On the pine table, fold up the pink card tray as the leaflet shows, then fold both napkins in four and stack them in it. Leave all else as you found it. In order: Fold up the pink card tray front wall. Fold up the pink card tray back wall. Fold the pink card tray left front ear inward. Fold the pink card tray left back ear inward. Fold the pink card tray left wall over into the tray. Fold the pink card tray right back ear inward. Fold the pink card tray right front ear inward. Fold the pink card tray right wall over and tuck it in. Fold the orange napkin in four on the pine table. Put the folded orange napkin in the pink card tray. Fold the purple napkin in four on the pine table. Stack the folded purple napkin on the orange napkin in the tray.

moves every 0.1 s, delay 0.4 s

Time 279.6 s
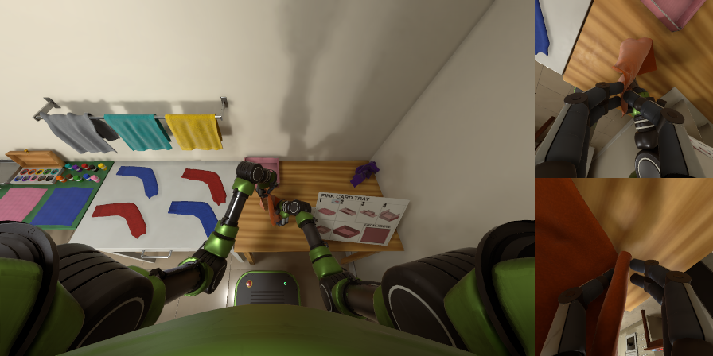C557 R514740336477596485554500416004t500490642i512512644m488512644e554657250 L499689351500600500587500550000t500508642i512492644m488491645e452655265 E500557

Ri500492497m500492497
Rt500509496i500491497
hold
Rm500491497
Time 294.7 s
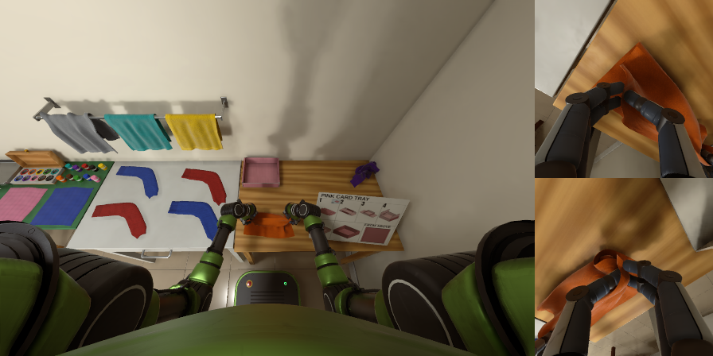C557 R532741335500600500576500435000t500495642i512507644m488506645e555657242 L476740334500600500581500559000t500509643i512493644m488491645e444657244 E500557

R503512493 L500513493
R502509496
L499505497
hold
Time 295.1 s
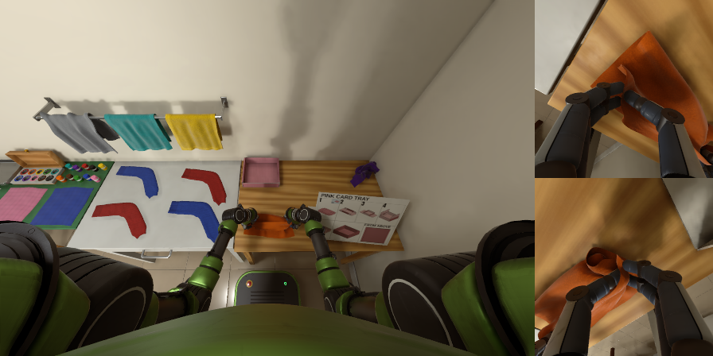C557 R533745332500600500576500435000t500495642i512507644m488506645e555657240 L477745331500600500581500559000t500509643i512493644m488491645e443657242 E500557

R501500499
hold
hold
R501501496 L499501497
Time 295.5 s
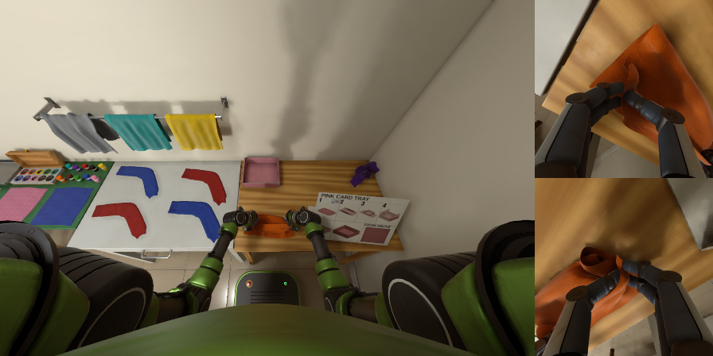C557 R533748330500600500576500435000t500495642i512507644m488506645e555657241 L477748329500600500581500559000t500509643i512493644m488491645e443657242 E500557

R501502493 L498503496
R501503490 L498504494
R500503489 L498504494
R500504489 L498504493
R500504489 L498505493i500510495
Rt500508496i500494497m500494497 Lt500490496i500506497m500507497
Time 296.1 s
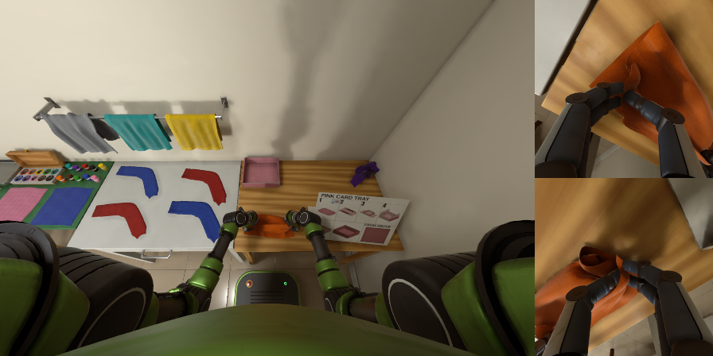C557 R533749329500600500576500435000t500495642i512507644m488506645e555657239 L477748329500600500581500559000t500509643i512493644m488491645e443657242 E500557

Rt500497501i500502501m500503500 Lt500501500i500498500m500499500
Rt500489503i500508502m500509502 Lt500508503i500492502m500493502
R501500498t500488503i500509502m500510502 Lt500509503i500491502m500492502
Rt500489503i500508502 Lt500509503i500492502
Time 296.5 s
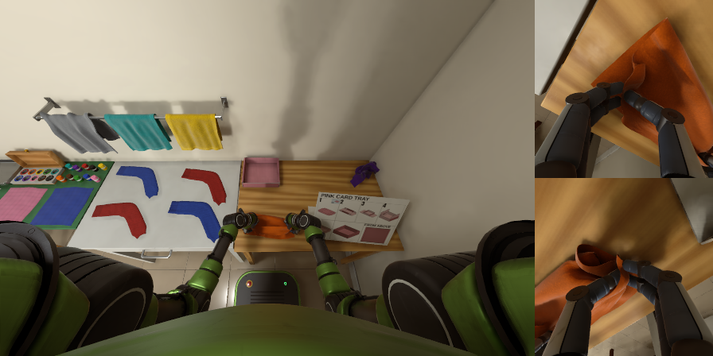C557 R533750326500600500576500435000t500495642i512507644m488506645e556657237 L477750327500600500581500559000t500509643i512493644m488491645e443657241 E500557

Rt500496501i500504501 Lt500504501i500496501m500497501
Lt500501500
Rt500498500i500503500m500503500 Lt500502500i500497500m500497500
Rt500498500
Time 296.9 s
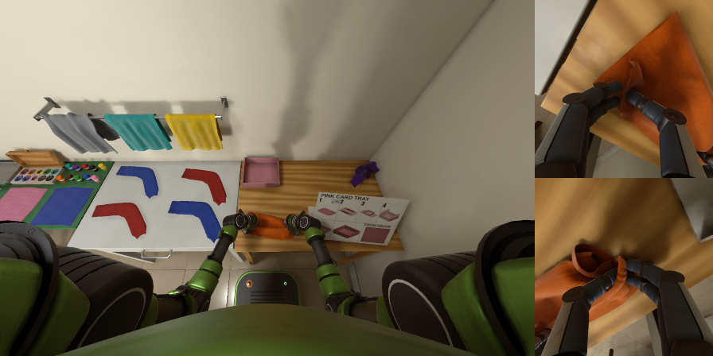C557 R533750325500600500576500435012t500485645i512514646m488514646e556657237 L476750327500600500581500559012t500515645i512486646m488486646e443657241 E500557

Li500498500
hold
Rt500497500i500503500m500503500 Lt500503500i500497500m500497500
L500499499
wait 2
Rt500497500i500503500m500503500 Lt500503500i500497500m500497500
Rm500503500
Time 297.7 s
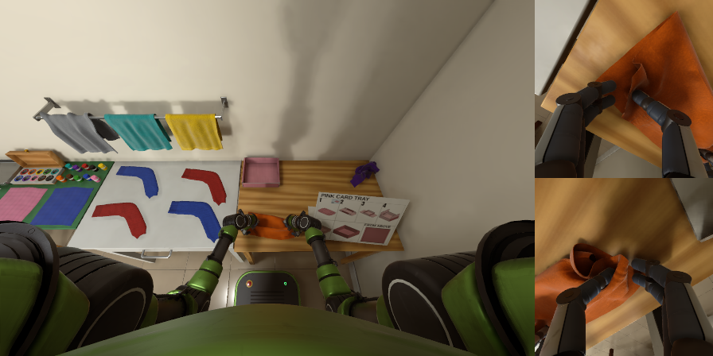C557 R533750325500600500576500435024t500479646i512520647m488520647e556657237 L476750327500600500581500559024t500521646i512480647m488480647e443657241 E500557

hold
R500499499
Rt500497500i500503500m500503500 Lt500503500i500497500m500497500
Rm500503500 L500499499m500497500
hold
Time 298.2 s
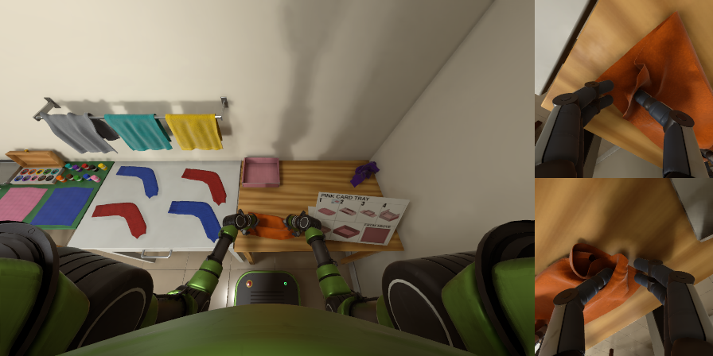C557 R533750325500600500576500435030t500476646i512523647m488523647e556657237 L476750327500600500581500559030t500524646i512477647m488477647e443657241 E500557

hold
Rt500497500i500503500m500503500 Lt500503500i500497500m500497500
Ri500503500
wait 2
Rt500497500i500503500m500503500 Lt500503500i500497500m500497500
Li500497500m500497500
L500499499
hold
R500498499t500497500i500504500m500504500 L500498499t500503500i500497500m500497500
R500494499 L500495499i500497500m500497500
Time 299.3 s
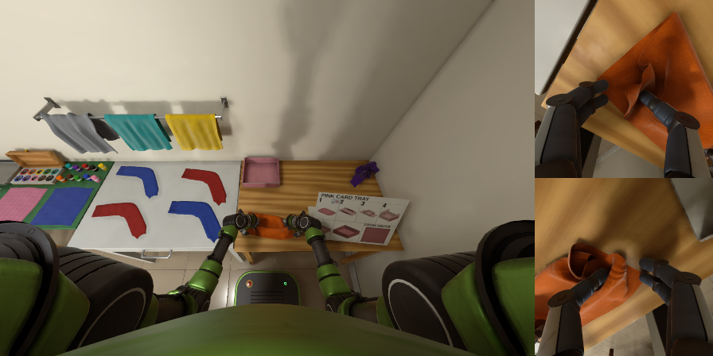C557 R533750325500600500576500435046t500468646i512531647m488531647e556657237 L476750327500600500581500559046t500532646i512469647m488469647e443657241 E500557

R501490499t500497500 L499490499t500503500i500497500m500497500
R501487499t500496500i500504500m500504500 L498487499t500504500i500496500m500496500
R502484499 L497484499
R503480497t500497500i500503500m500503500 L493481497t500503500i500496500m500496500
R505476494t500497500i500503500m500503500 L489476494t500503500i500497500m500497500
R506473492 L485473492
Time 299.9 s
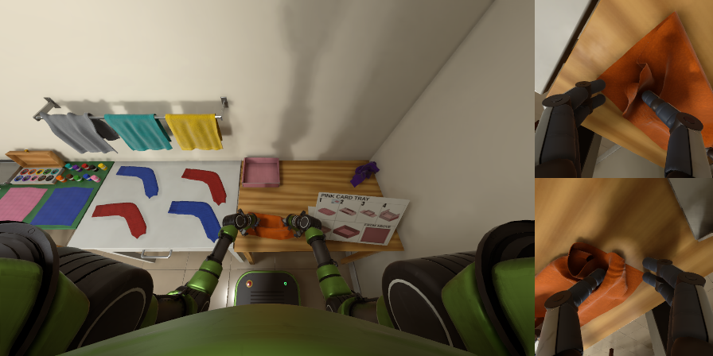C557 R533748325500600500576500435052t500465646i512534647m488534647e556657236 L476748326500600500581500559052t500535646i512466647m488466647e443657240 E500557

R507471492t500497500i500503500m500503500 L484471492t500502500i500498500m500498500
R507471491i500502500m500502500 L483471491i500498500m500498500
R506472492 L484472492
R505480494 L488480493
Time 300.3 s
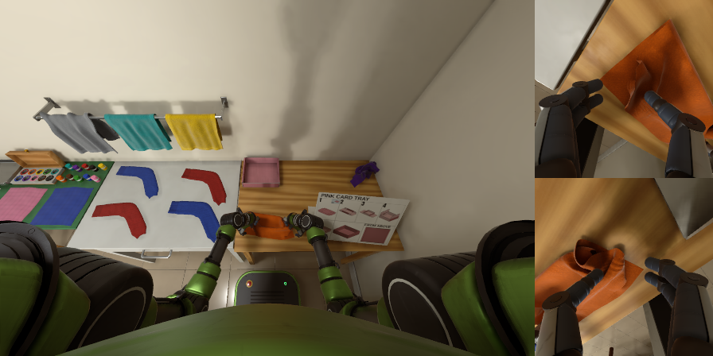C557 R534742324500600500576500435059t500461646i512538647m488538647e556656232 L474742326500600500581500559059t500539646i512462647m488462647e442657235 E500557

L493488496
hold
hold
hold
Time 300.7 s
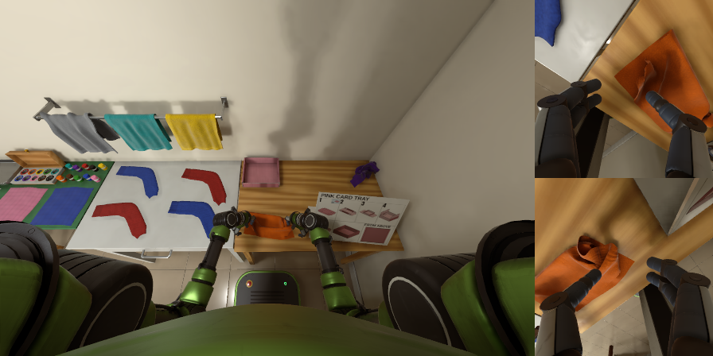C557 R537733322500600500576500435063t500459646i512540647m488540647e556655227 L469733323500600500581500559062t500540646i512461647m488461647e442656230 E500557

R500504496500498500500t500504500i500497500m500497500 L501504500500498500500t500497500i500503500m500503500
R500508494500497500500t500505499 L502508501500496500500t500495499i500504500m500504500
R501511492500496500500t500503500i500497500m500497500 L502511501500494500500t500497500i500503500m500503500
R501512491500495500500t500505500i500495500m500495500 L503513501500493500500t500495500i500505500m500505500
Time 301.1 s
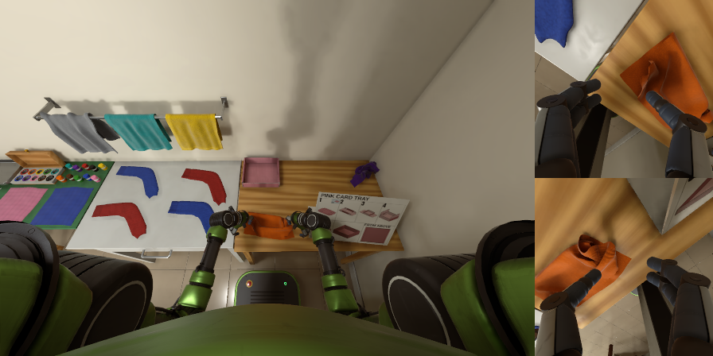C557 R537731322500600500576500435063t500459646i512540647m488540647e556655227 L468731323500600500581500559062t500540646i512461647m488461647e442656229 E500557

R502512491500495500500t500505500i500495500m500495500 L503513501501492500500t500495500i500505500m500505500
R502513491500495500500t500509500i500491500m500491500 L503513502501492500500t500495500i500509500m500509500
R502513491500495500500t500505500i500495500m500495500 L503513501501492500500t500495500i500505500m500505500
R502513492501495500500t500505500i500491500m500491500 L503512501500493500500t500495500i500508500m500505500
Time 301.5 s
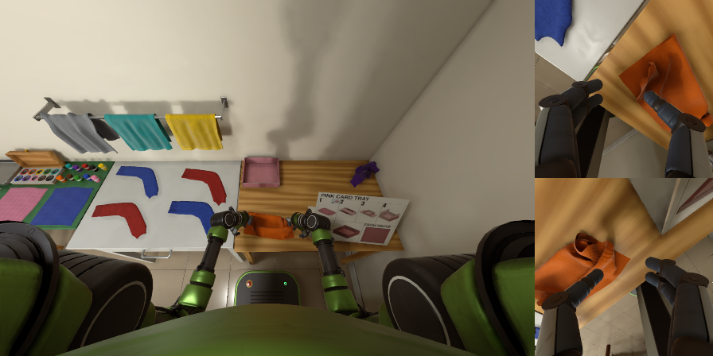C557 R537734320500600500578500438057t500463645i512537647m488537647e556655226 L468734323500600500578500562056t500536645i512463647m488464647e442656230 E500557

R502513491501495500500t500505500i500494500m500494500 L503513501500493500500t500495500m500506500
R501513492500495500500t500505500i500494500m500494500 L502513502500493500500t500495500i500505500
R501514494t500505500i500496500m500496500 L502513501t500495500i500504500m500506500
R500516497t500506499i500494499m500494499 L501513500t500495499i500504499m500504499
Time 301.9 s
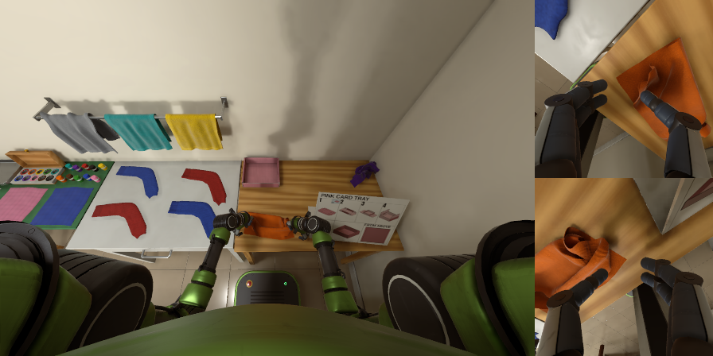C557 R538738318500600500582500442042t500470646i512530647m488530647e555655226 L469738324500600500573500569043t500531646i512471647m488471647e441656231 E500557

R500517499t500502500i500498500m500498500 L500513499t500489496i500510497m500509497
R500518499 L500514499t500497499i500502499m500503499
R500517499i500501500m500501500 L500514499t500501501i500499501m500499501
R499516500 L500513499
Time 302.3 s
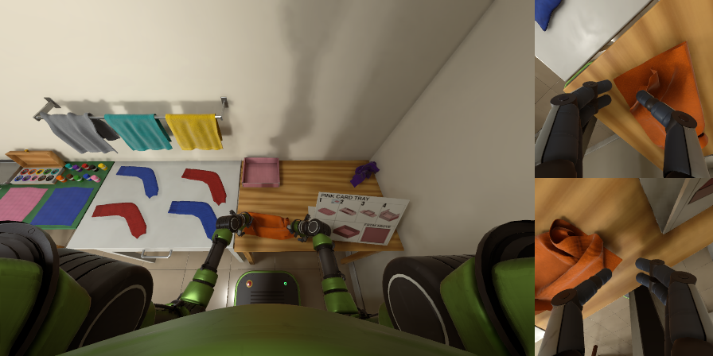C557 R538743316500600500584500446030t500476645i512523647m488523647e555655226 L470742325500600500568500573031t500525646i512476647m488477647e441656233 E500557

R495512502 L500510500
R491507505
R488502506 L500503500t500501500
R487500508 L500502499
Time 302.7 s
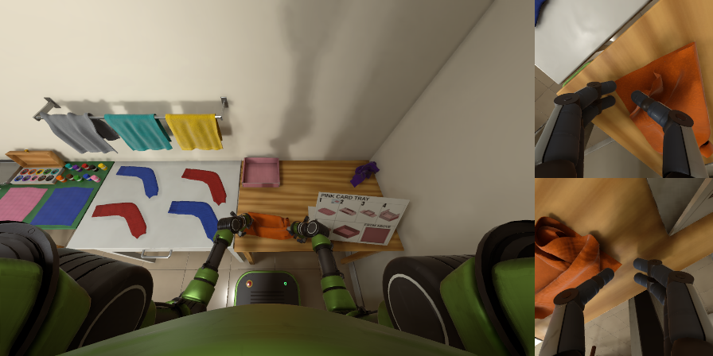C557 R538748315500600499585500447027t500477645i512522647m488522647e555656228 L470747324500600500568500574024t500521645i512480646m488480646e442656234 E500557

R486499508 L500502499
R487499508 L500502499
R492500504 L500502499
R498500500 L500502499
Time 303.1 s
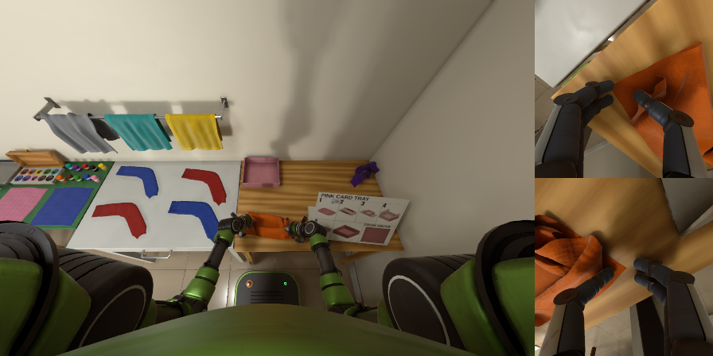C557 R536751317500600500584500447027t500477645i512522647m488522647e556656231 L470749325500600500568500574027t500523645i512478647m488478647e442657235 E500557

hold
hold
hold
hold
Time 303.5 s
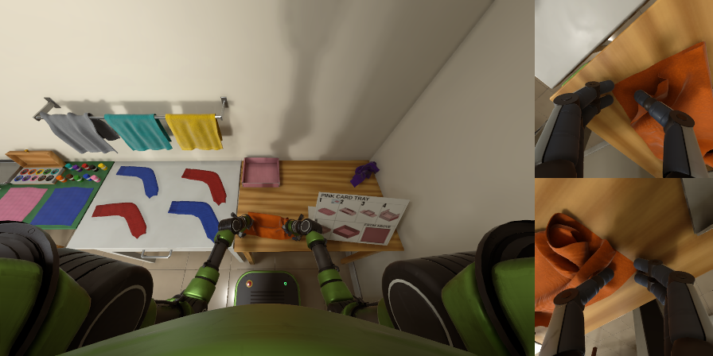C557 R532751319500600500584500447027t500477645i512522647m488522647e556656233 L470750325500600500568500574028t500523645i512478647m488478647e442657236 E500557

R500500499 L500501499
R500501499 L499503499
R500502499 L499504499
R500503500 L498504499
hold
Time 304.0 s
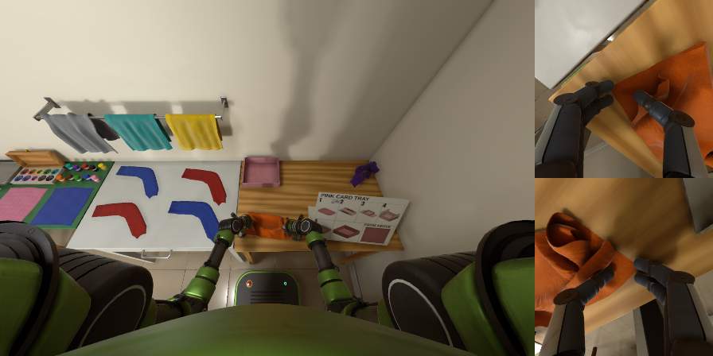C557 R532751319500600500585500447027t500477645i512522647m488522647e556656233 L470750325500600500568500574028t500523645i512478647m488478647e442657236 E500557

hold
hold
Li500501500m500501500
Rt500505499i500496499m500496499 Lt500496499i500503499m500503499
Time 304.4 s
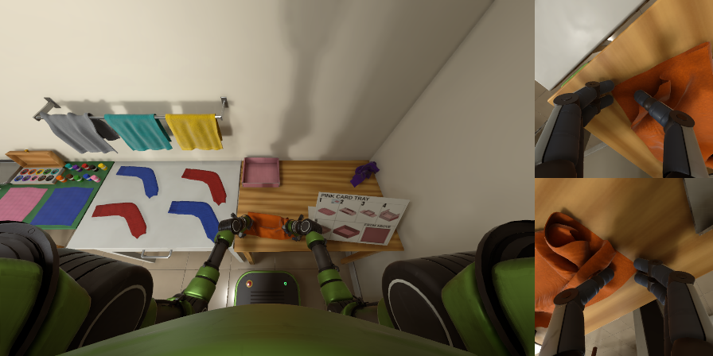C557 R532751319500600500585500447027t500478645i512522647m488522647e556656233 L470751325500600500568500574028t500523645i512478647m488478647e442657236 E500557

Rt500510497i500492498m500492498 Lt500492498i500507498m500507498
Rt500514495i500489497m500489497 Lt500488496i500510497m500510497
Lt500490497
R500500499t500501500i500498500m500498500 Lt500504502i500497501m500497501
Rt500497502 Lt500502502i500499501m500499501
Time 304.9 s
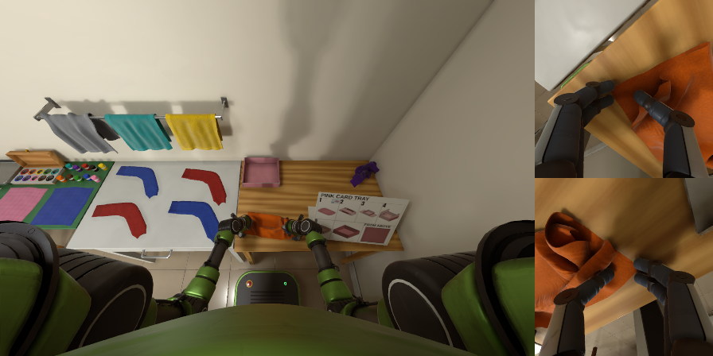C557 R532751319500600500585500447021t500481644i512519646m488519646e556656234 L470752325500600500568500574022t500520644i512481646m488481646e442657236 E500557

Rt500497502i500501501m500501501 Lt500498500i500502500m500502500
Rt500503500i500497500m500497500 L500500499t500490497i500508498m500508498
Rt500506498i500495499m500495499 Lt500488495i500510497m500510497
Rt500513494i500490496m500490496 Lt500487494i500511496m500511496
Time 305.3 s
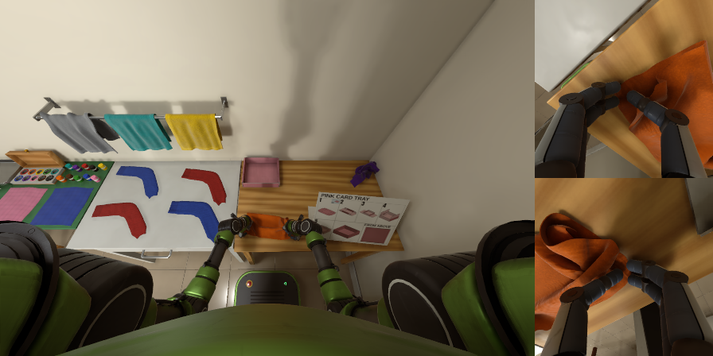C557 R532752319500600500585500447007t500489642i512513644m488513644e556656234 L469752324500600500568500574014t500516644i512485645m488484645e442657236 E500557

Rt500512494i500490496m500490496 Lt500490496i500509497m500509497
Rt500510496i500491497m500491497 Lt500492497i500508498m500508498
Rt500491506i500505504m500505504 Li500507498m500508498
Rt500492507i500504504m500504504 Lt500492497i500508497m500508497
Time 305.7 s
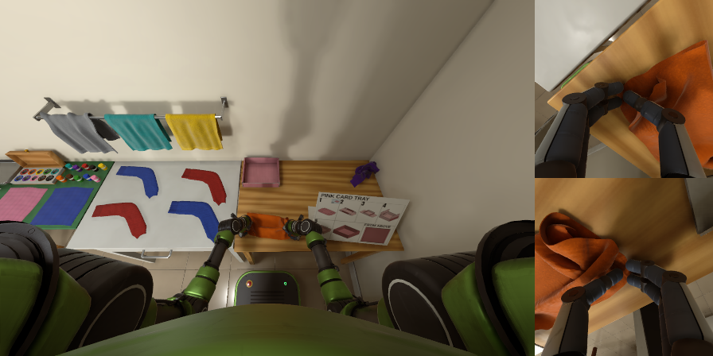C557 R532752319500600500585500447000t500494641i512509644m488509644e556656234 L469752324500600500568500574000t500504640i512494643m488493643e442657236 E500557

Rt500494505i500502503m500502503 Li500508497m500509497
Rt500499503i500499502m500499502 Lt500491496i500508497
Rt500501502i500497501m500497501 Li500509497
Rt500502501i500496500m500496500 Lt500490495i500509496m500509496
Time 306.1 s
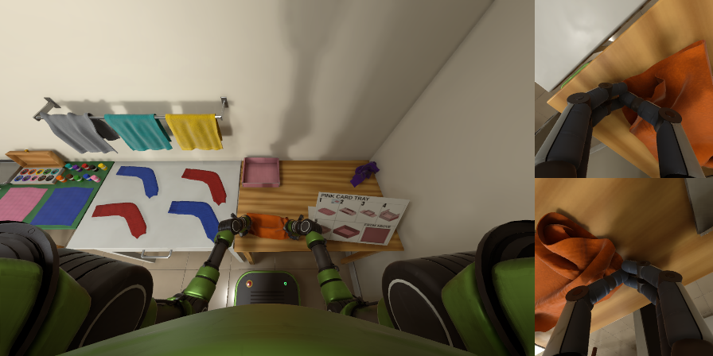C557 R532752319500600500585500447000t500493643i512508645m488508645e556656234 L469752325500600500568500574000t500502640i512496643m488496643e442657236 E500557

Rt500503501i500495500m500495500
Rt500504501i500495500m500495500 Li500509496m500509496
Ri500495500m500495500
Rt500506497i500493497m500493497
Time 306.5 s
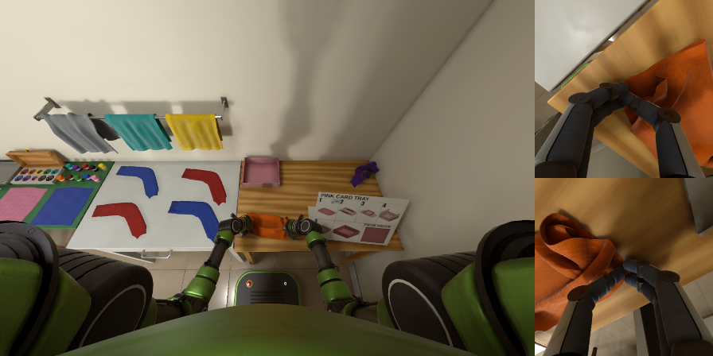C557 R532751320500600500584500447000t500494645i512506647m488506647e556656234 L470752325500600500568500574000t500502640i512497644m488497644e442657236 E500557

Rt500515492i500486493m500486493 Lt500490495
Rt500522486i500480489m500480489
Lm500509496
Rt500520488i500483491m500483491 Li500510496
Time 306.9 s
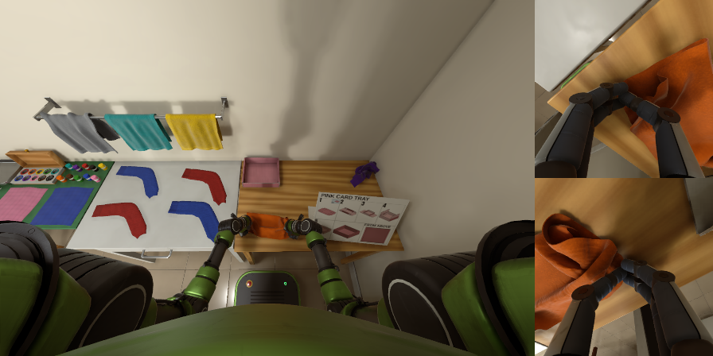C557 R532751320500600500585500447000t500496646i512504648m488504648e556656234 L470752325500600500568500574000t500502640i512497644m488497644e442657237 E500557

Rt500519489 Li500510495m500510495
Lt500489495
hold
hold
Rt500515491i500486493m500486493 Lt500492495i500508496m500508496
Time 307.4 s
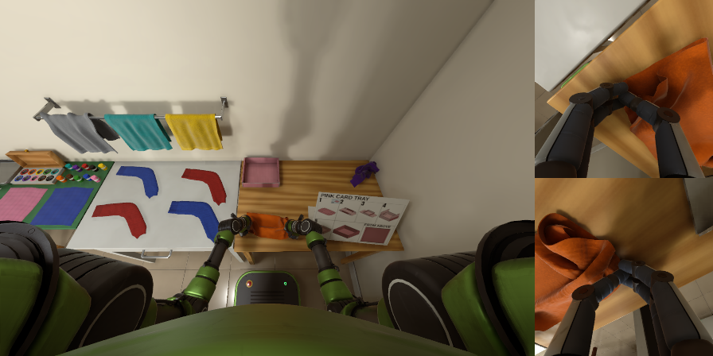C557 R532751319500600500585500447000t500499644i512501646m488501646e556656234 L469752325500600500568500574000t500501641i512497644m488497644e442657236 E500557

Rt500504497i500497497m500497497 Lt500501500i500500499m500501499
Rt500490501i500509500m500509500 Lt500511503i500492502m500492502
Rt500486501i500513500m500513500 Lt500514504i500489502m500489502
Rt500485502i500511501 Li500490502m500490502
Rt500486502i500508501 Li500492502m500491502
Rt500489502i500504501 Lt500505502i500494502m500494502
Rt500491502i500503501 Li500495502m500495502
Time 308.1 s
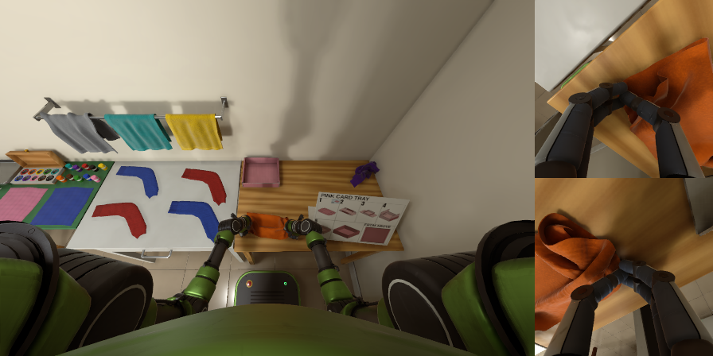C557 R532752319500600500585500447000t500496643i512505645m488505645e556656234 L470752325500600500568500574000t500506642i512494645m488494645e442657236 E500557

Rt500491502i500505501m500503501 Lt500506501i500492501m500492501
Rt500492501 Lt500507501i500494500
Rt500493501i500504500m500502500 Li500495500m500493501
Ri500503500 Lt500505501
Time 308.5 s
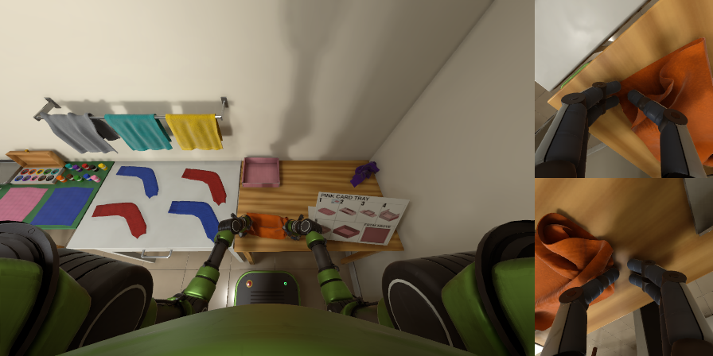C557 R532751319500600500585500447014t500483645i512514646m488514646e556656234 L469751325500600500568500574011t500514645i512487646m488486646e442657237 E500557

Rt500494501i500506500m500504500 Lt500508501i500498500m500493501
Ri500504500
Rt500493501i500505500m500505500 Lt500510501i500497500m500490501
Ri500502500 Lt500509501i500498500m500496500
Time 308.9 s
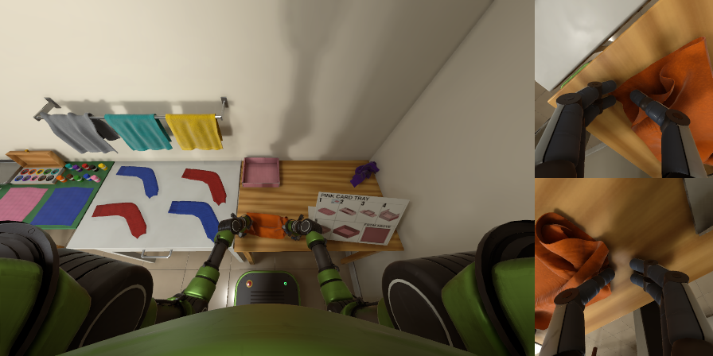C557 R532751320500600500585500447022t500478645i512518647m488516646e556656234 L470751325500600500568500574020t500518645i512480647m488481646e442657236 E500557

Rt500492501i500503500m500505500 Lt500510501i500497500m500495500
hold
Lm500499500
Lt500503500m500502500
